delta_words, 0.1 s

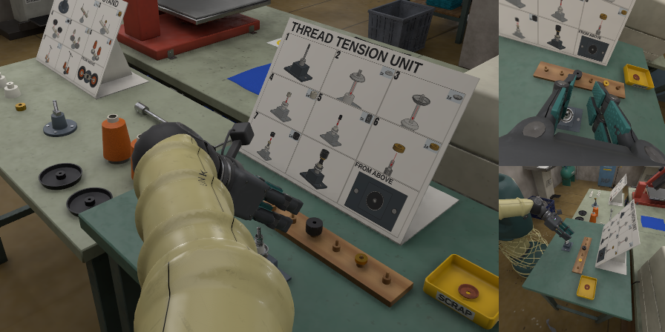R 39 489 644, 57 66 49, 65 0 -76, 32. Camera 620, 0 54 84, 100 0 0

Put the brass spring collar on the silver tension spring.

R right 46 down 13 away 2 cw 2
